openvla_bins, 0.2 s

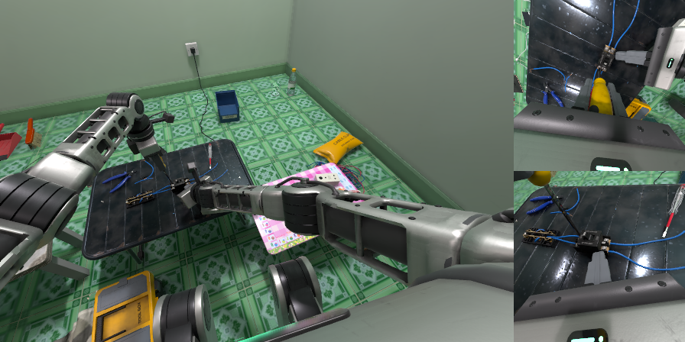R -249 62 711, -59 -4 81, 68 -57 47, 0. L -313 -24 630, 0 63 78, 55 65 -53, 27. Base. Head -15 50. Camera 889, 0 -64 -77

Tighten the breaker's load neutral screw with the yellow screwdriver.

128 128 128 128 128 128 0 128 129 129 128 128 128 0 128 128 128 128 128
